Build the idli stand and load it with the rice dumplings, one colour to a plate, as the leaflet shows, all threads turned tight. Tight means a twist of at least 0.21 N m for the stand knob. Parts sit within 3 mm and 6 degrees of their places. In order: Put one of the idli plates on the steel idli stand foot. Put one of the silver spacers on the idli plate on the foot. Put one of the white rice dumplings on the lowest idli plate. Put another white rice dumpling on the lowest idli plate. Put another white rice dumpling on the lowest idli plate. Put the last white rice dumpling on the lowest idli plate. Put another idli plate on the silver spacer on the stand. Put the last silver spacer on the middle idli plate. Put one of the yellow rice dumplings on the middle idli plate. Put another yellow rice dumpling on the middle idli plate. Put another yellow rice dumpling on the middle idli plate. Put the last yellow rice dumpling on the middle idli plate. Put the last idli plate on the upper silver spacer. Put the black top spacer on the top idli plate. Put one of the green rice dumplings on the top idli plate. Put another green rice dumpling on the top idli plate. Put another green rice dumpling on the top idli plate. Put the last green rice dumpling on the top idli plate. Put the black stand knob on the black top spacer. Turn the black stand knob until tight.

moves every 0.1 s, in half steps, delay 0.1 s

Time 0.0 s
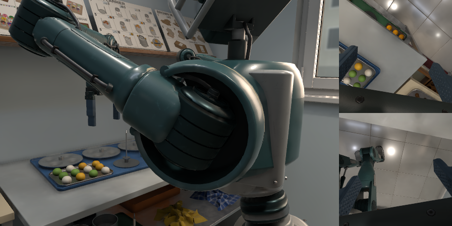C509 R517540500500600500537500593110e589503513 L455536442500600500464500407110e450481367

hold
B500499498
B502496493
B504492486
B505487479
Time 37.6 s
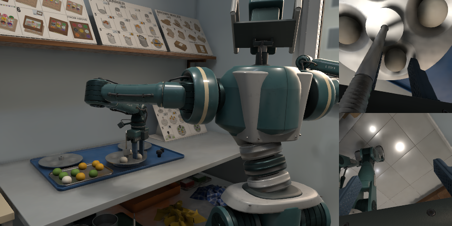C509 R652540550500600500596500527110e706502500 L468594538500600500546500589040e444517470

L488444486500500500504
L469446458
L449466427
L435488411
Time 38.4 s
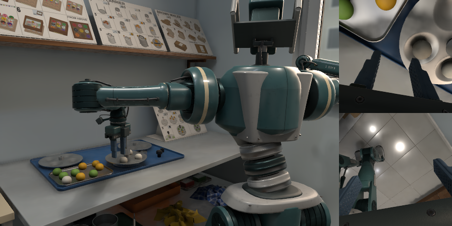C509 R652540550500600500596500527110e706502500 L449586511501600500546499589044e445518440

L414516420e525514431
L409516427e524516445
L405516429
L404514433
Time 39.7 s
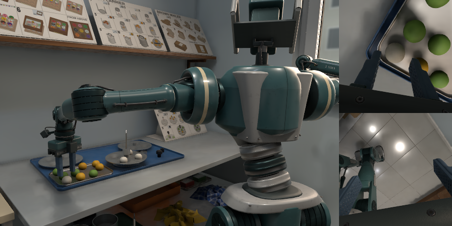C509 R652540550500600500596500527110e706502500 L410592480500600500546500589044e452520420

L498538498e497506508
L500516500500500500485
hold
hold
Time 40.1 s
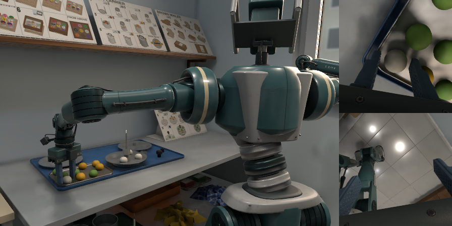C509 R652540550500600500596500527110e706502500 L409599480500600500547500589043e451521422

hold
L500496502
L505472507
L511448520500498500500
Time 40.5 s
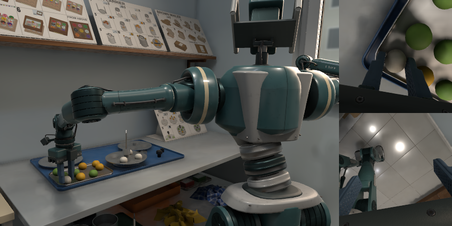C509 R652540550500600500596500527110e706502500 L409599480500600500546500589031e451521422

L526448550500494500500
L542462580500490500500
L549478597500488500500
L553488602500488500500
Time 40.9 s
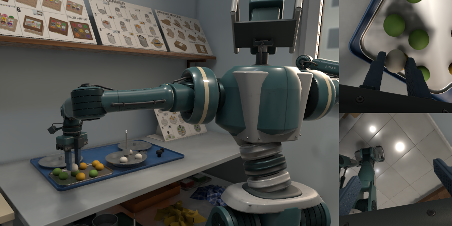C509 R652540550500600500596500527110e706502500 L413590487500600500544500590030e450520425

L555494602500488500500
L555494602500488500500
L555494602500488500500
L555494602500488498500
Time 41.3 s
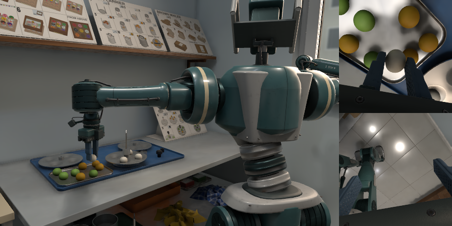C509 R652540550500600500596500527110e706502500 L426587512500600500534500594030e444518441

Re500502500 L553498602500488498500e493486596
L550502596500488500500
L537512572502490502500
L524524544502492500500
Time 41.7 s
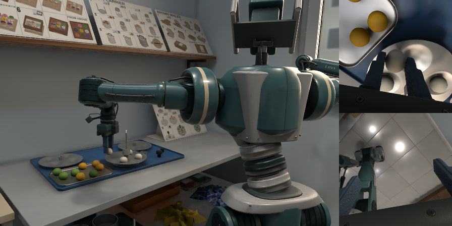C509 R652540550500600500596500527110e706502500 L437587534500600499526501597030e443515461

L509522521
L503510508
L502502502500500500500
hold
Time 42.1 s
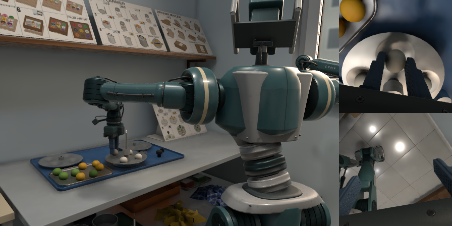C509 R652540550500600500596500527110e706502500 L440591540500600500522500598030e444516468

hold
hold
L500512498
L500520498
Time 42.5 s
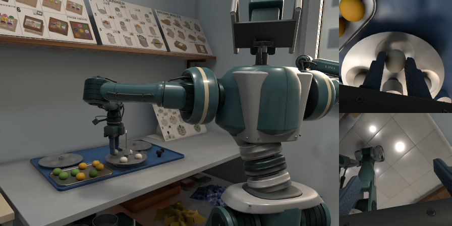C509 R652540550500600500596500527110e706502500 L440591540500600500522500598030e444516468

L500518498
L500508500500500500510
L500504500
hold
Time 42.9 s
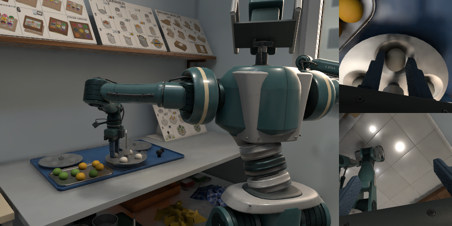C509 R652540550500600500596500527110e706502500 L440594540500600500522500598032e444516468

hold
L500494502
L499466508500502502500
L499440524501506506500
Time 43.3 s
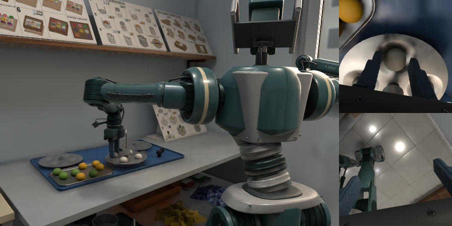C509 R652540550500600500596500527110e706502500 L440593540500600500522500598040e444516469

L497448566504518515503
L497474609507530521500
L502500632511536526500e532492603
L508512634514538528500e540496604
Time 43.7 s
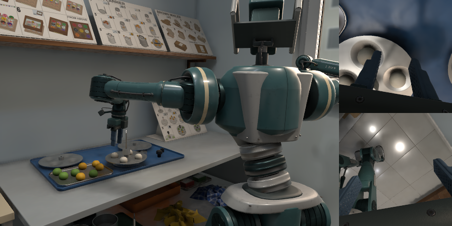C509 R652540550500600500596500527110e706502500 L440584557489599505537500593043e446514478

L518518634516540528500
L530520633519540527500
L543520629521538525500
L548516622521536523500
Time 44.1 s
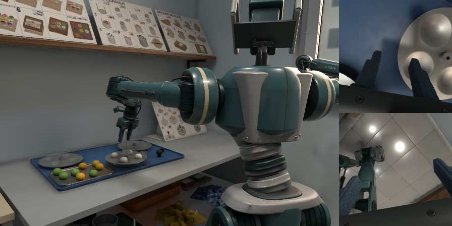C509 R652540550500600500596500527110e706502500 L444588585473594521562500579043e455515499

L545514601518530519500
L536510578515524512500
L520506543509514507500
L506502515
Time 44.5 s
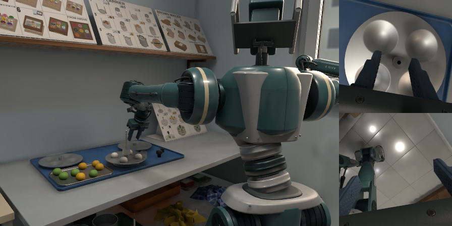C509 R652540550500600500596500527110e706502500 L453590605468587537576500565043e466520512

hold
hold
hold
hold
L502526500
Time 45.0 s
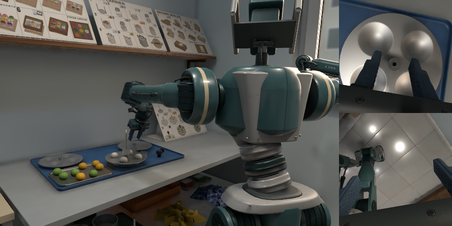C509 R652540550500600500596500527110e706502500 L453590605468587538577501564043e467520513

L502546500
L502540500
L502516502500500500460
L500502500502500500460
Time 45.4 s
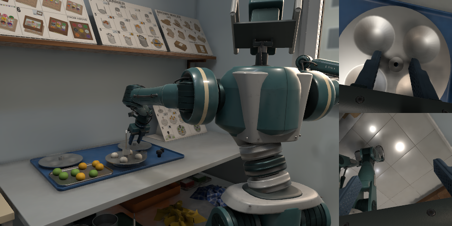C509 R652540550500600500596500527110e706502500 L453597605468587538577501564043e468524514

L500500500500500500460
L498500500500500500467
hold
hold
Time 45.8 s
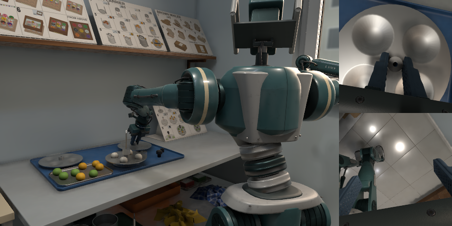C509 R652540550500600500596500527110e706502500 L453597606468587538577500564022e468524514

L500496500
L500466500
L500430500
L500400500
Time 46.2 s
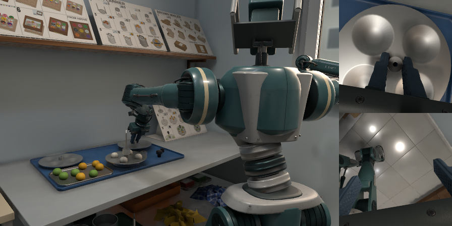C509 R652540550500600500596500527110e706502500 L453593606468586538577500564021e468523514

L500388500
L500382500e491440489
L499384492e490442485
L499398466e475446464
